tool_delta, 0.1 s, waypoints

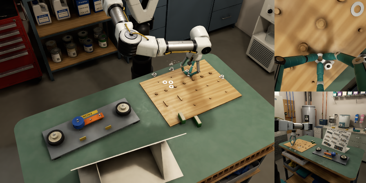R 279 1044 1116, -3 99 15, -55 -14 82, 12, tips 0 -12 200, 11 6 200, -11 6 200. Base. Camera 1066, -2 73 68, 100 2 0

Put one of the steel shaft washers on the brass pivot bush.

R500500502500500500488t500511496i487493494m514492494 B500500500
